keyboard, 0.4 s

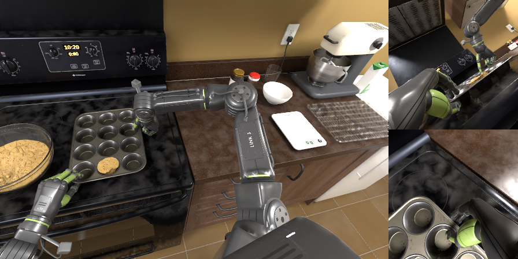R -171 630 571, -62 78 5, 68 50 54, 9, tips 15 34 124, 24 60 126, 6 58 126, -10 40 66, -21 39 60. L -317 625 323, 14 58 80, -8 82 -57, 11, tips 15 -33 124, 23 -60 125, 6 -59 125, -10 -40 66, -21 -39 60. Camera 1570, 7 73 68, 100 -10 0

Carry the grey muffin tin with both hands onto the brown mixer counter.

R> x9 thumb 0 5 -1 index 0 2 -1 middle 0 -5 -1 L> x4 thumb 0 1 0 index 0 5 0 middle 1 4 0
